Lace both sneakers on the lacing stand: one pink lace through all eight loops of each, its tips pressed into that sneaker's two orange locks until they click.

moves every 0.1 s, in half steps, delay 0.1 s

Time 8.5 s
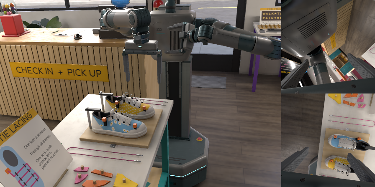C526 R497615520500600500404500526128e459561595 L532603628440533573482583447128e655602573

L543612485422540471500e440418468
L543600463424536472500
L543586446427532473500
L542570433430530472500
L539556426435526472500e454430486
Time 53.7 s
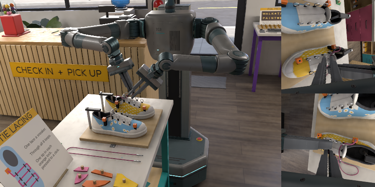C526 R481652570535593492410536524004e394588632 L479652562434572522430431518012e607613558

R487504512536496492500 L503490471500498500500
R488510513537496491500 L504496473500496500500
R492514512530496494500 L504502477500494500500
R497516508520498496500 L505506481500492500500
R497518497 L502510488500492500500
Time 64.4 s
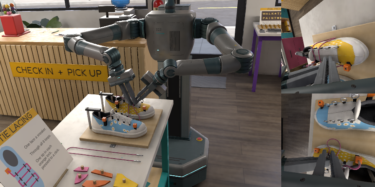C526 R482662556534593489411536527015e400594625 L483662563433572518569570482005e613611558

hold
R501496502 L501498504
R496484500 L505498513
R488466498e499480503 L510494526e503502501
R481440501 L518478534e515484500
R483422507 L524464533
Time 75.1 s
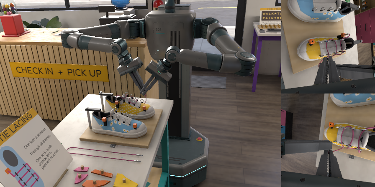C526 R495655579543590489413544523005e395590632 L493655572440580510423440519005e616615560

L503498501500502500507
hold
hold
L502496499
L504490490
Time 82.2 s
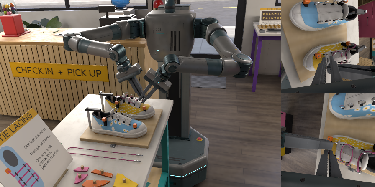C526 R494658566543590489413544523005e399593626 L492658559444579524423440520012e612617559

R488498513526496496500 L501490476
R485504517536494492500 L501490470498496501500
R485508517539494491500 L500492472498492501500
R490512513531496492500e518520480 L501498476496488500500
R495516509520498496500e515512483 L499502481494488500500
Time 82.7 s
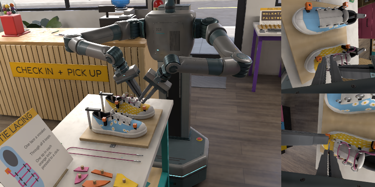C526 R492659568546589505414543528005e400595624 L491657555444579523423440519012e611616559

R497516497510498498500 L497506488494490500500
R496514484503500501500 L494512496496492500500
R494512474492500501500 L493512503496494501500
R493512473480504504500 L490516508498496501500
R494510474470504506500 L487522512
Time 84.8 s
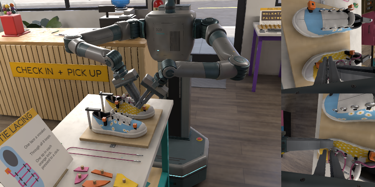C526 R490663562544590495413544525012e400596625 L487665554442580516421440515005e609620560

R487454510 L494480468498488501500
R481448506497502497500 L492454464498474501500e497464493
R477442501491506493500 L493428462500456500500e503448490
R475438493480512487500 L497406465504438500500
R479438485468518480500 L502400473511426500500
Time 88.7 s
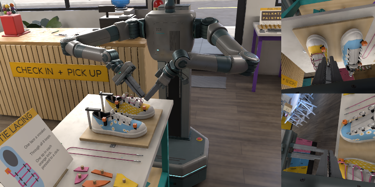C526 R494648548559562449436575517005e390602639 L499651549439578516474500403012e620615561

R504504505503500514500e510482481 L572502491
R505508507506500526500 L583522492
R504516509511500543500 L593542495
R504520511514500557500 L595550494
R503524512518500566500e576418405 L585548496
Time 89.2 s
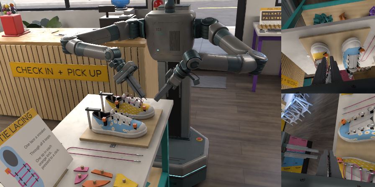C526 R495649549552570451428567519005e393598634 L512652547439578516474500403012e632616564

R501524513518500572500 L566538497e552516527
R499524513518502572500 L540524499e533506517
R497522514518502571500 L520510501
R497518514516502562500
R498514512514500550500
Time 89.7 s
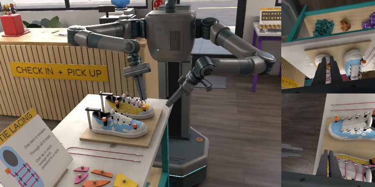C526 R495655551513591461406524525005e410582615 L525660546439577516474500403012e643619569

R499506507509500533500
hold
L499498503
hold
hold
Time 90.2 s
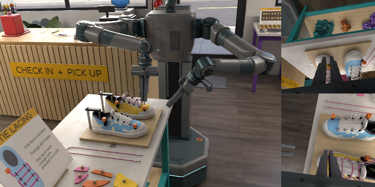C526 R495656552491594467403500526005e423576606 L525660546439578516474500403012e643619569

hold
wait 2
R498500505 L497498503
hold
hold
R499500503
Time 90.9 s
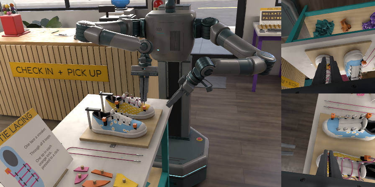C526 R495657553492594467403500526005e423576606 L525660546439578516474500403012e643619569

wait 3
R499500503
R497502503
R497508503
R499510503
R499512503
R501512502
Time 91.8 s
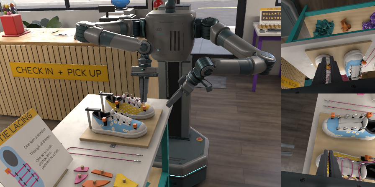C526 R494658553492594467403500526005e423577606 L525660547439578516474500403012e643619569

R499512503
R499514503
R499518503
R499520503
R499522503
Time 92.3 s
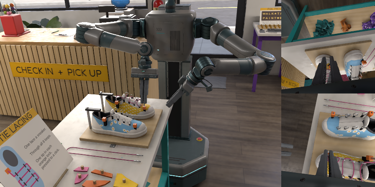C526 R495660553491594466403500526005e423578606 L525660547439578516474500403012e643619569

R499522503
hold
hold
R499508503
R499506503500500500510
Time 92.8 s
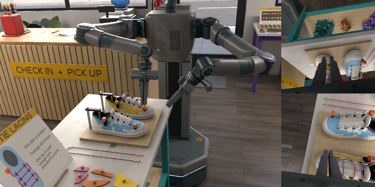C526 R495661552491594466403500526005e423579606 L525660547439578516474500403012e643619569

hold
hold
R499496503500500500500
R500492504 L500494504
R497476503 L500482504
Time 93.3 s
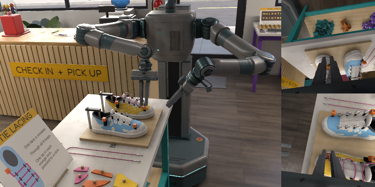C526 R494662552491594467403500526015e423580606 L525660546439578516474500403012e643619569

R493456503 L499466503
R479428506 L499444503
R461408511 L499426503
R438396518 L499414503
R423394522 L499410503
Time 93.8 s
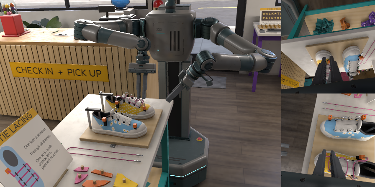C526 R491651553491594466403500525015e421574609 L525651546439578516474500403012e643616568

R423406522 L499420503
R435424520 L499436503
R458452513 L499460503
hold
hold
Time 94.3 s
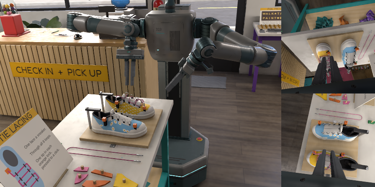C526 R478635557492594466403501525015e410566620 L525638547439578516474500403012e642609567

hold
L501498502
hold
B501497499
B505488496
B510475491
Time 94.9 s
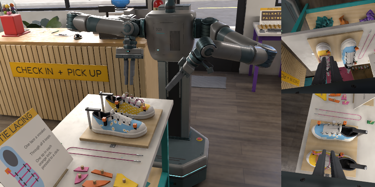C526 R477635557491594467403500526015e409565621 L524638546439578517474500403012e641608566

B516463486
B520453483
B522446480
B523443479
B523443478
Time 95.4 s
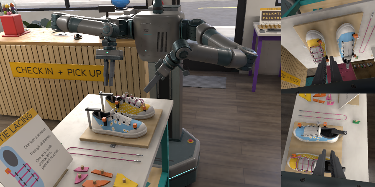C526 R447635558490594467405500531015e383565626 L494638545440578520469501405012e611608559

B522446479
B520452481
B516460485
B511471489
B506484494
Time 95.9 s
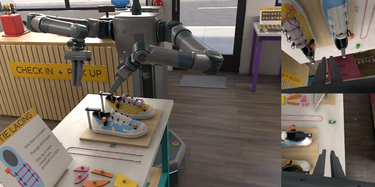C526 R408635562488594468407501537015e349565634 L454638546442578524462501407012e573608551

hold
hold
hold
hold
hold
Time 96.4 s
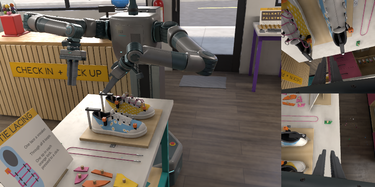C526 R405634563487594468408500538015e345565635 L450638546442578524462500408012e568608551

hold
hold
hold
R511496491500500500513 L513500484499500498505
R520496481501498497500 L526502462499500496500
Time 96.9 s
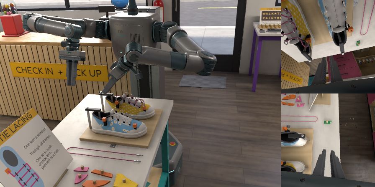C526 R404635563487594468408500538015e345565636 L449638546442578525461500408012e567608550

R534496467504498494500 L545504430497498493500
R545496456505496491500 L561504406497498486500
R555494443506494487500 L573504387494496479500
R563492436509492484500 L580506377491496473500
R569490429509490479500 L583506374489494468500
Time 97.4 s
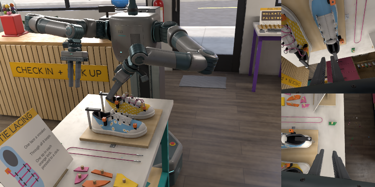C526 R410634556491595471407503537028e350566629 L458639532447582523462501407017e569606551

R571490426512490476500 L584508371488494464500
R574490423511490474500 L585508369485494463500
R574490423511488474500 L586512371484494461500
R576490422510488472500 L581524379484494461500
R575490424510488472500 L573542393485492463500
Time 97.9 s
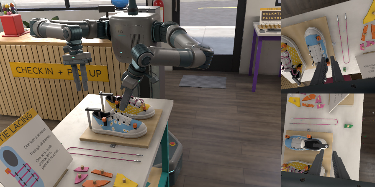C526 R425633540509597479406515531028e361571617 L475641506466593515466502406017e562598548

R573490425508490473500 L558568414485492463500
R570490427507490475500 L546592432486492465500
R566492433507492480500 L532610451485494467500
R562492439506492483500 L524616464487496473500
R553494449503494486500 L517610474489496478500
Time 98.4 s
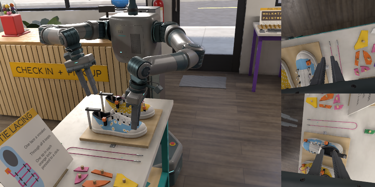C526 R440631525527595488408529526028e377577605 L486655488489599506471502404017e552598546

R543494457503496490500 L514596481492498486500
R532494468500498494500 L509574485494498491500
R523494478 L508554493
R514496488 L505530496
hold
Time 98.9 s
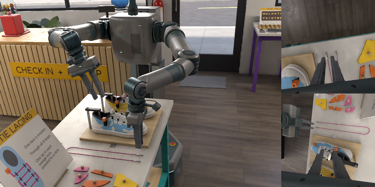C526 R448630515534594492409535524028e390579599 L489674483499600501473501404017e548605546

L499502503
hold
L499498503
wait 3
R496496506 L497496503
hold
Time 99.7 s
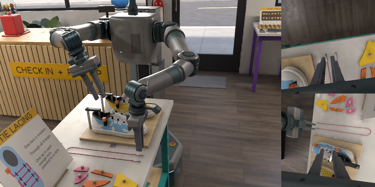C526 R450630514534594491409535523028e392579598 L490676483499600500473500404017e548606546

hold
hold
hold
L499508507499502498500
L499520509499504498500
L501538513499506498500
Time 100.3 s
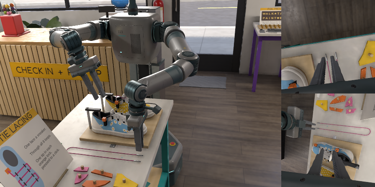C526 R449630515534594491409535523028e391579598 L490676483499600500473500404017e547606546

L503546512499506498500
R499498503 L502546510
L503536507
L500522504
L500514504
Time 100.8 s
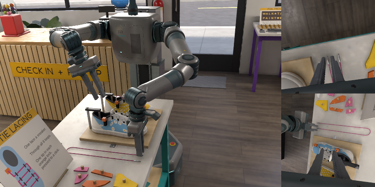C526 R449630514534594491409535523028e392579598 L490685484501600500470500405017e548610547

hold
L500502504500500500483
hold
hold
hold
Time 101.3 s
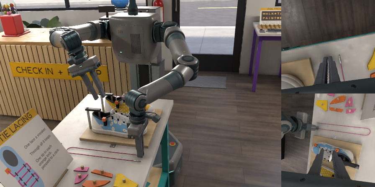C526 R449630514534594491409535523028e392579598 L490687484501600500470500405005e548611547

L499492503
L498478505501496502500
L496456506502488506500
L492428512505470513500
L489406520511450522500
L482386529519426531500
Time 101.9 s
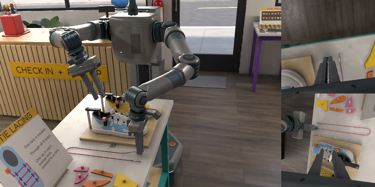C526 R449630514534594491409535523028e392579598 L489682485498600501476501403005e549609547

L474376536528408538500
L468380543538398541500e558480511
R501500504 L461390552544394540500e561488512
R511510500 L451410565552396539500
R524524495 L443430577558398537500
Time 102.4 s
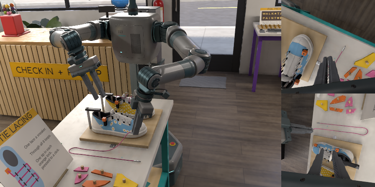C526 R449630515534593491409535523028e392579598 L484659492470595510534520408005e561604548

R540540488 L433452592564406535500
R552552485501500497500 L427468598565414532500
R552552485 L430478595558432526500
R545544488 L437484586545448521500
R527528493 L449488570532466515500
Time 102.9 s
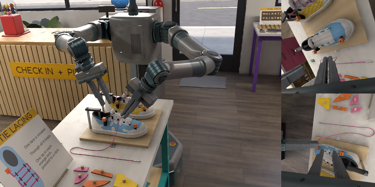C526 R457638512535593492410536524028e399584596 L472649508441579516570560461005e575609553

L462492554519480510500
L476494536
hold
hold
hold
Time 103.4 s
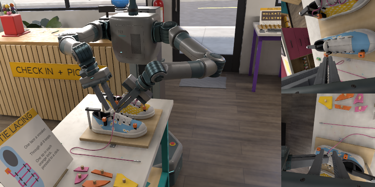C526 R460642510535593492410536524028e402586595 L464648518433572517570569481005e578612555

hold
hold
R504512509498500501486
R510526513e497512499
R512536514499502503500
R511532511
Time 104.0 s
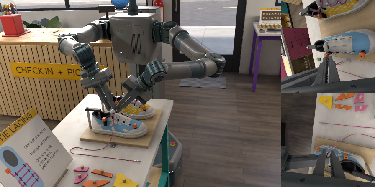C526 R461643511535593491410536523014e401587595 L464648518433572518570569481005e578612555

R507522508 L499498503
R504512505
hold
hold
R499498503
